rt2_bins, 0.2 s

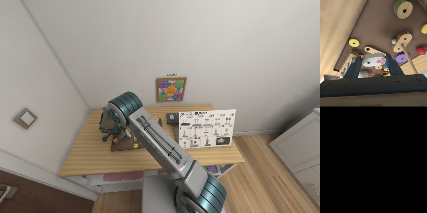R 478 365 867, 25 -30 -92, 76 66 -1, 57. Base. Camera 5 146 1617, 71 -5 -70, -7 -100 0

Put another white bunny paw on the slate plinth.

0 134 114 131 128 128 99 146 128 128 128
